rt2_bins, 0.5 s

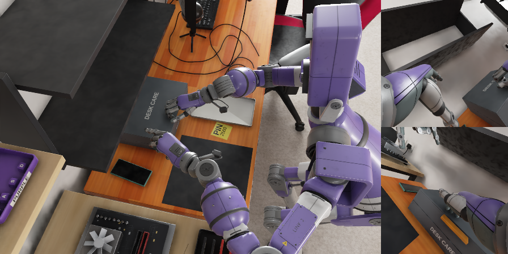R 596 -65 73, 38 16 -91, 85 34 41, 0, tips 64 96 80, 23 81 105, 5 85 110, -13 78 106. L 606 146 208, 65 -30 -70, -64 30 -71, 72, tips 15 12 123, 15 -106 124, 7 -43 74, -10 -40 66. Base. Camera 363 683 1128, 14 -56 -82, -97 -23 -1

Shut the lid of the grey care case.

0 128 129 124 128 128 128 255 128 128 128 128 128 128 128 127 129 128 128 128 128 128 128 128 128 128 64 128 128 128 128 128 128 128 128 128 128 128 128 128 128 128
